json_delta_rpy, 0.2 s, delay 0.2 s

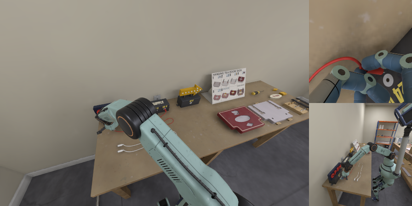R 590 338 26, 34 0 -94, 94 2 34, 17, tips 0 27 97, 10 5 131, -10 5 131. Base. Camera 52 184 709, 70 -23 -67, -31 -95 0

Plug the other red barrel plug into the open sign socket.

{"arm": {"position": {"x": 5.4, "y": -6.2, "z": 3.7}, "rotation": {"roll": 0.1, "pitch": 0.5, "yaw": -1.5}, "grip": 0.10}}
